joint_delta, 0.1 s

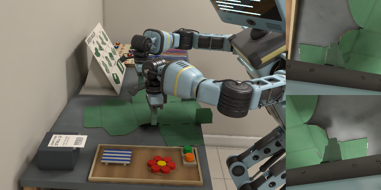R joints 124 17 -83 67 -93 98 -136, 625 -106 57, 0 -1 -100, 11 -99 1, 0. L joints 126 40 -87 86 92 -96 52, 585 245 56, -1 0 -100, 11 -99 0, 0. Torso joints 308. Base. Camera 673 1438 665, -4 -92 -39, -100 3 2

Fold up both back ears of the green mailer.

R490518499510496490491501 L489518501507494509488501 B500500500
